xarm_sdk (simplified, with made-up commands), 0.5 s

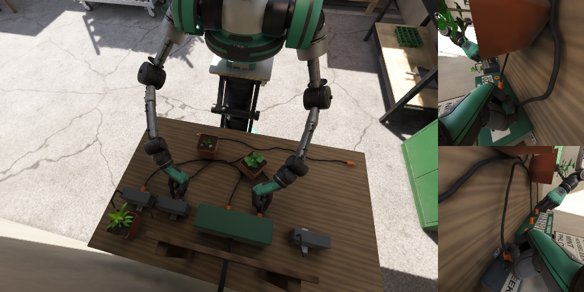R 617 -138 45, 75 -2 -66, -14 97 -19, 2, tips 17 35 124, 21 60 126, 7 45 62, -10 43 56, -22 42 51. L 598 193 47, 78 8 -62, -2 99 10, 0, tips 17 -36 125, 26 -51 126, 7 -45 62, -10 -43 56, -22 -42 51. Base. Camera 795 106 837, -48 -15 -86, -24 97 -3
right.set_servo_cartesian([617.1, -137.7, 45.2, -163.7, 46.9, -160.0])
right.set_gripper_position(19)
right.move_thumb(16.8, 35.1, 124.1)
right.move_index(21.0, 59.6, 126.1)
right.move_middle(6.5, 44.9, 62.5)
right.move_ring(-10.1, 43.3, 55.8)
right.move_little(-21.8, 41.6, 51.1)
left.set_servo_cartesian([598.2, 193.0, 46.9, 170.5, 51.2, 173.4])
left.set_gripper_position(0)
left.move_thumb(17.4, -36.0, 125.5)
left.move_index(26.3, -51.5, 126.1)
left.move_middle(6.7, -45.1, 62.3)
left.move_ring(-9.8, -42.9, 56.1)
left.move_little(-21.8, -41.6, 50.6)
base.move(0.0, 0.0, 0.0)

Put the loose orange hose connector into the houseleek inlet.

right.set_servo_cartesian([622.8, -137.1, 46.9, -163.8, 47.1, -160.0])
right.set_gripper_position(0)
right.move_thumb(16.9, 52.5, 117.6)
right.move_index(19.6, 39.5, 117.7)
right.move_middle(6.5, 44.9, 62.9)
right.move_ring(-10.0, 43.0, 55.7)
right.move_little(-21.2, 40.9, 51.4)
left.set_servo_cartesian([595.4, 191.9, 45.1, 170.6, 50.7, 173.2])
left.move_thumb(17.2, -54.0, 118.9)
left.move_index(19.7, -36.1, 119.7)
left.move_middle(6.7, -44.3, 62.8)
left.move_ring(-9.9, -43.2, 56.1)
left.move_little(-21.4, -41.6, 50.5)
base.move(0.1, 0.0, 0.0)
